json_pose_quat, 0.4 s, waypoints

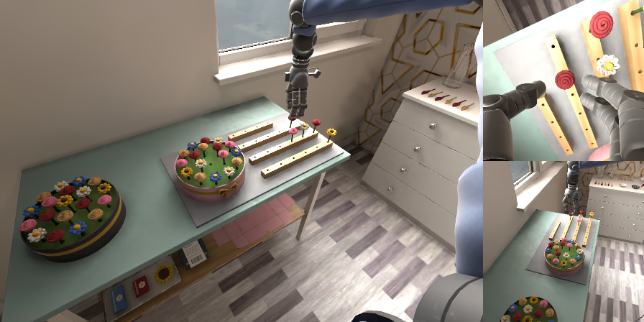R 861 -474 123, 0 0 -100, -98 18 0, 52, tips 0 -38 177, 15 37 178, -15 37 178. Base. Camera 136 -31 596, 70 -22 -68, -30 -96 0
{"arm": {"position": [0.861, -0.474, 0.123], "rotation": [0.001, -0.640, 0.769, 0.001], "gripper": 0.052, "thumb": [0.000, -0.038, 0.177], "index": [0.015, 0.037, 0.178], "middle": [-0.015, 0.037, 0.178]}, "base": [0.000, 0.000, 0.000]}

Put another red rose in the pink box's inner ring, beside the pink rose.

{"arm": {"position": [0.859, -0.475, 0.101], "rotation": [0.001, -0.639, 0.769, 0.001], "gripper": 0.029, "thumb": [0.000, -0.028, 0.177], "index": [0.015, 0.027, 0.178], "middle": [-0.015, 0.027, 0.178]}}
